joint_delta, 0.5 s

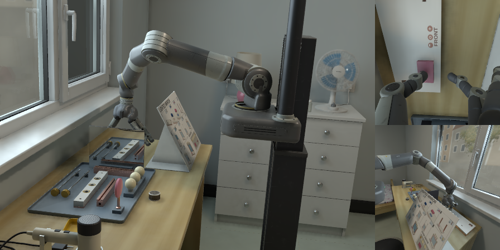R joints -19 70 -60 94 53 69 100, 624 -205 59, 5 0 -100, -100 6 -5, 47, tips 0 -35 175, 30 125 157, 0 35 178, -30 125 157. Torso joints 772. Base. Camera 86 1724 653, 12 -96 -25, -99 -14 5

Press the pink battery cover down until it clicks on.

R506503504486483510510503t500497501i500500500m500499500r500500500 B500500500
